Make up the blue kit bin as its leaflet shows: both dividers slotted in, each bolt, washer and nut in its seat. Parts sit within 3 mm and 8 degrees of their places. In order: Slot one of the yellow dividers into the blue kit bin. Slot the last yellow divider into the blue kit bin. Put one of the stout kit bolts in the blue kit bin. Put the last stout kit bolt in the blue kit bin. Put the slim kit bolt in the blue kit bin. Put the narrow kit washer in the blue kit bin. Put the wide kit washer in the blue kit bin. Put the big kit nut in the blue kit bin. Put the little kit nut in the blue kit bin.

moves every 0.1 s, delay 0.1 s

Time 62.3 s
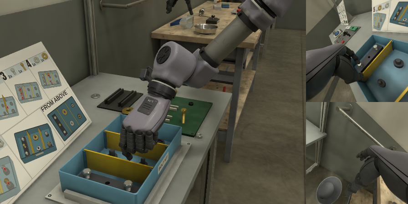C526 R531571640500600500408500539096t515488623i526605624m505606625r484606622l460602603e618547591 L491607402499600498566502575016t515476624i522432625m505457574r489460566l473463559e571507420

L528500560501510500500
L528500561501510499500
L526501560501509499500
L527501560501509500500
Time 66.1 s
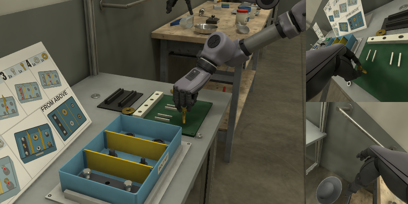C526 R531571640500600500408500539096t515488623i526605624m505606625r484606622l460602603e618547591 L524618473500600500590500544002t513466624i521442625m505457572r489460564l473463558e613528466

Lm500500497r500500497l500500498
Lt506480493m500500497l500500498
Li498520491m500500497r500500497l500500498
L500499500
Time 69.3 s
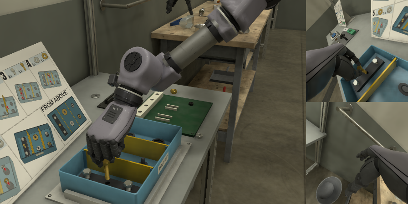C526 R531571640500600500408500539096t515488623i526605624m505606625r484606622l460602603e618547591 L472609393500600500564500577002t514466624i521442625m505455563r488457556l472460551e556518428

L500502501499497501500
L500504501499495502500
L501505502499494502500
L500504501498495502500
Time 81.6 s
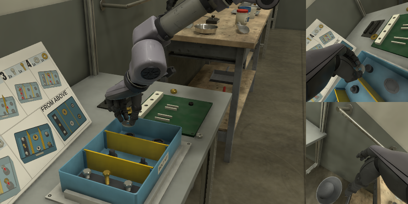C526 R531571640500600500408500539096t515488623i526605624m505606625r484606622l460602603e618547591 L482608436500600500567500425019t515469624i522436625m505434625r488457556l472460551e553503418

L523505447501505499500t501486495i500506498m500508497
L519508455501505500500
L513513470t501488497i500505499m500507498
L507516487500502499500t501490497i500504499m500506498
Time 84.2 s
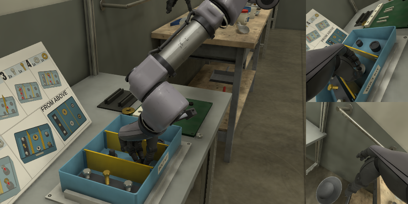C526 R531571640500600500408500539096t515488623i526605624m505606625r484606622l460602603e618547591 L492622412500600500560500420019t515469624i522436625m505434625r488457556l472460551e544515428

L500500500501500500500t500506501i501494501m500496500r500504507l501502506
Lt500508501i501493501m500495501r500501506
Lt500508501m500495501r500501506l500501505
Lr500500504l500501504
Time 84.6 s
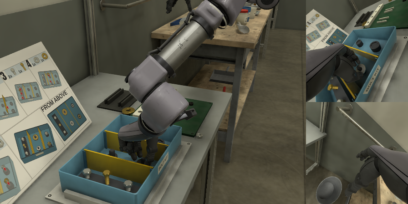C526 R531571640500600500408500539096t515488623i526605624m505606625r484606622l460602603e618547591 L492622412500600501560501420029t515474624i523430625m505430625r489460562l473462556e544515428

hold
hold
Lr500500501
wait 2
L500493499
L500487499499501500500t500502500i500499500m500499500
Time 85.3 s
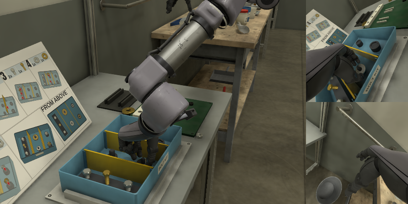C526 R531571640500600500408500539096t515488623i526605624m505606625r484606622l460602603e618547591 L492622412500600501560501420034t515477624i523429625m505429626r489460566l473463560e544515428

L500483499498505498500t500505500i500495500m500495500
L499482503496509494500t500508500i501492500m500492500
L496476508493515490500t500509500i501491500m500491500
L495473515490518488500t500506500
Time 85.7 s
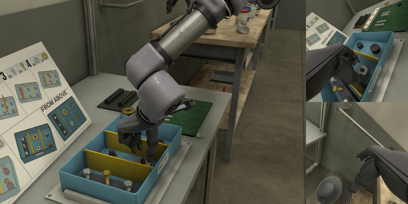C526 R531571640500600500408500539096t515488623i526605624m505606625r484606622l460602603e618547591 L492616412504600497555496416042t515481624i523425626m505425626r489460566l473463560e547509422

L493476530488516489500
L492484544488511491500
L491491552490503496500
L490495552491496500500
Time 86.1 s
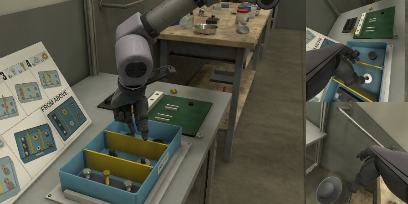C526 R531571640500600500408500539096t515488623i526605624m505606625r484606622l460602603e618547591 L490606423517596479533475409054t515487624i524419625m505419626r489460566l473463560e548501418

L491498552493489504500
L490499551495484506500
L491500549497479508500
L490500548499475510500
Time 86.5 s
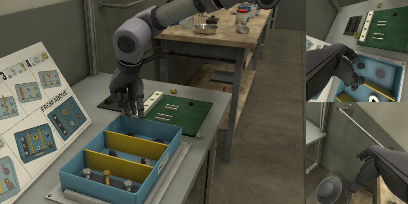C526 R531571640500600500408500539096t515488623i526605624m505606625r484606622l460602603e618547591 L486605444517594471545466417054t515487624i524419625m505419626r489460566l473463560e555510422

L492500543502474510500
L493500538504474510500
L494500536505474509500
L494501534505473508500
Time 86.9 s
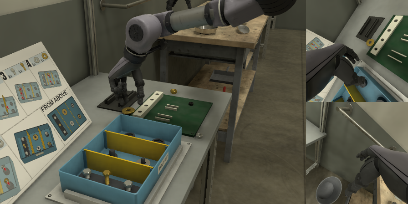C526 R531571640500600500408500539096t515488623i526605624m505606625r484606622l460602603e618547591 L482604463514597478576476439054t515487624i524419625m505418626r489460566l473463560e565524433

L494502532506474507500
L495503531506474507500
L495504531506474506500
L495505531507473506500
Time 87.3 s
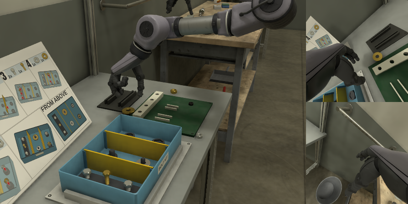C526 R531571640500600500408500539096t515488623i526605624m505606625r484606622l460602603e618547591 L480605476510599490593487467054t515487624i524419625m505418626r489460566l473463560e573536450

L494508530506474505500
L495513529505473504500
L496522525502473502500
L497530519498474500500
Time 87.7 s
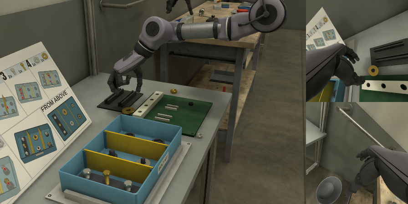C526 R531571640500600500408500539096t515488623i526605624m505606625r484606622l460602603e618547591 L477608490503600503599496509054t515487624i524419625m505418626r489460566l473463560e577544471

L498531512496480499500
L499527506495487499500
L500517500496494499500
hold
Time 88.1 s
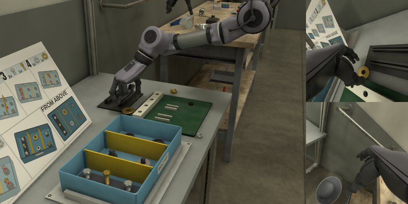C526 R531571640500600500408500539096t515488623i526605624m505606625r484606622l460602603e618547591 L476620496504600500593497538054t515487624i524419625m505418626r489460566l473463560e573547487

hold
hold
hold
L500504499
L500508499
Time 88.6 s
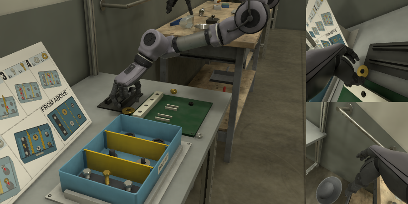C526 R531571640500600500408500539096t515488623i526605624m505606625r484606622l460602603e618547591 L476622496504600498592497539054t515487624i524419625m505418626r489460566l473463560e572548488

L500512499
L500513500
L500511500
L500508500
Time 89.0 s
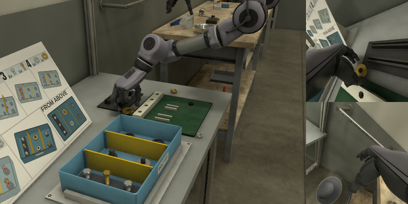C526 R531571640500600500408500539096t515488623i526605624m505606625r484606622l460602603e618547591 L476626496504600498592497539054t515487624i524419625m505418626r489460566l473463560e571548488

hold
hold
hold
Lt500495500i500503500m500504500
Lt500491500i499507500m500507500
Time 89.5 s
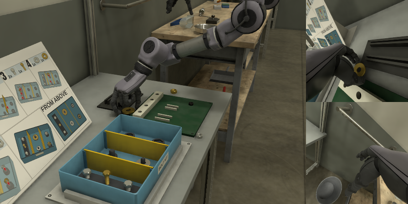C526 R531571640500600500408500539096t515488623i526605624m505606625r484606622l460602603e618547591 L476628496504600498592497539054t515487624i524419625m505419626r489460566l473463560e570548488

Lt500488500i499510500m500510500
Lt500489500i499511500m500511500
Lt500493500i499511500
Lt500498499i500501499m500502498
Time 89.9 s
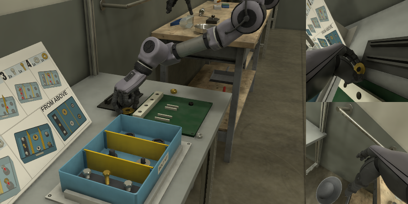C526 R531571640500600500408500539096t515488623i526605624m505606625r484606622l460602603e618547591 L476628496504600498592497539037t515479625i523428626m505427626r489460566l473463560e570548488

Lt501493498i500501499m500503498r500500498l500500498
Lt501495498i500500499r500500497
Lt501492499i500505500m500506500l500500497
L501500500m500506499r500500497
Lr500499498l500499498
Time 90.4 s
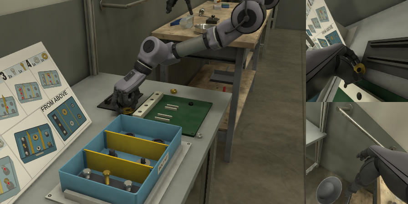C526 R531571640500600500408500539096t515488623i526605624m505606625r484606622l460602603e618547591 L476628496504600498592497539031t515475623i523430625m505429625r489460564l473463558e570548488

L502501500t500493499i500503499r500499498l500499498
Lt501492498m500506498r500499498
L501501500t501491498i500503499r500499498l500499498
Lt501489498i500504499m500507498r500499498l500499498
L501498500
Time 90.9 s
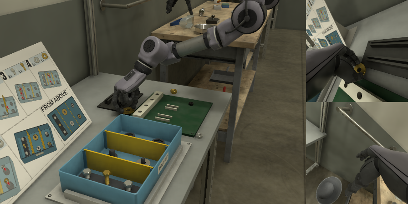C526 R531571640500600500408500539096t515488623i526605624m505606625r484606622l460602603e618547591 L476627496504600498592497539029t515475624i522433625m505430625r488459560l473461555e570548488

L501492500t501487497i500505499m500508498r500500498l500500498
L500482500
L499471500t501485496i500506499m500509497r500499498l500499498
L499464490500501500500
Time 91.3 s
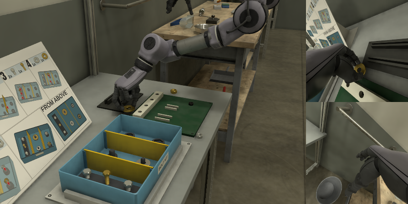C526 R531571640500600500408500539096t515488623i526605624m505606625r484606622l460602603e618547591 L476625496504600498592497539028t515475624i522433625m505430626r488458559l472461553e572548488

L498461473500502501500
L497466454500503501500
L495477441
L494489434501502500500r500500499
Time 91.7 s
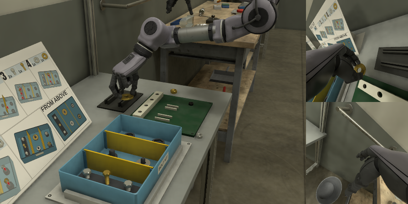C526 R531571640500600500408500539096t515488623i526605624m505606625r484606622l460602603e618547591 L475609486503600499593498537028t514475624i522433625m505430626r488457557l472460551e575546476

L495496431501502501500
L495499431500503501500
L495500434500502501500
L495501433500502501500
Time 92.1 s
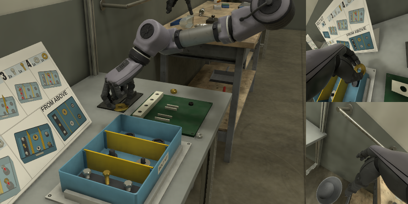C526 R531571640500600500408500539096t515488623i526605624m505606625r484606622l460602603e618547591 L473606458502600499594498534028t514475624i522433625m505430626r488457556l472460551e572534446

L496503433500502501500
L496507439500502501500
L496513451500502501500
L498517468500501501500
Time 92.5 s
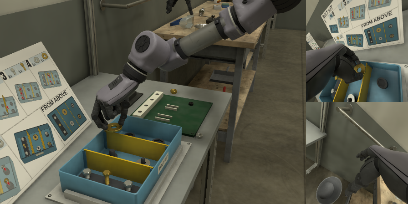C526 R531571640500600500408500539096t515488623i526605624m505606625r484606622l460602603e618547591 L471607433501600500595499531028t514474624i522433625m505430626r488457556l472460551e566520429

L499519486
L500515497
L500508501
hold
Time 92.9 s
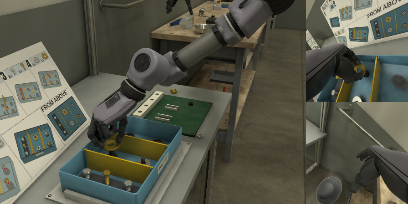C526 R531571640500600500408500539096t515488623i526605624m505606625r484606622l460602603e618547591 L470615422500600500595500530028t514475624i522433625m505430626r488457556l472460551e563523432

hold
hold
L501502501500500501500
L501505500
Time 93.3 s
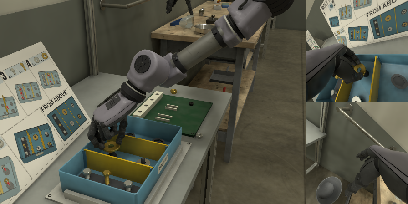C526 R531571640500600500408500539096t515488623i526605624m505606625r484606622l460602603e618547591 L471615422500600500595500530028t514475624i522433625m505430626r488457556l472460551e563524433

L501506500
L500506500
L500508500
L500511500
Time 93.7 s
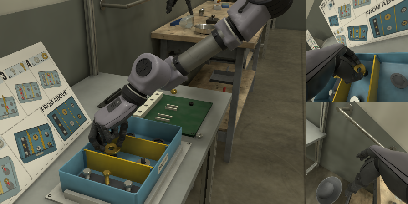C526 R531571640500600500408500539096t515488623i526605624m505606625r484606622l460602603e618547591 L471617422499600500595501530028t514475624i522433625m505430626r488457556l472460551e563525434

L500510500
L500508500
hold
hold
